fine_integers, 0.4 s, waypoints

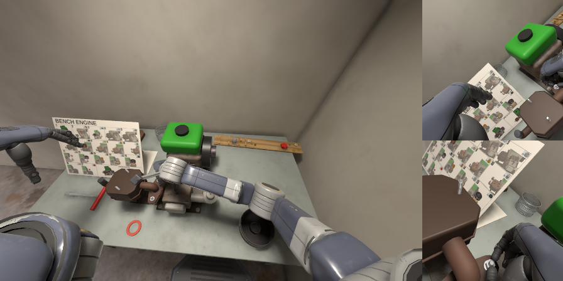R 385 255 107, -14 22 -97, 85 53 0, 1, tips 17 34 106, 18 58 107, 6 43 68, -10 40 60, -21 40 54. L 297 435 362, 0 0 -100, -98 17 0, 96, tips 15 12 123, 21 -106 124, 4 -106 125, -13 -107 122, -28 -104 102. Base. Head 5 47. Camera 112 8 675, 68 5 -73, 8 -100 0
38460,25508,10711,-14117,-25400,-1867,144,1711,3431,10623,1849,5807,10715,641,4344,6778,-964,4008,5991,-2107,4026,5409,29731,43457,36182,20187,-24034,-28,9600,1505,1201,12308,2111,-10567,12423,401,-10621,12530,-1254,-10690,12154,-2815,-10437,10222,0,0,0,805,8207

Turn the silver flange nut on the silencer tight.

38433,25714,10603,-8926,-27525,-1057,618,1784,3140,10686,1853,6095,10714,641,4344,6946,-971,4009,6074,-2035,4032,5463,29731,43491,36167,20189,-24032,-3,9600,1501,1197,12309,2112,-10565,12424,401,-10619,12530,-1257,-10691,12154,-2817,-10436,10223,-4,19,-1,804,8209
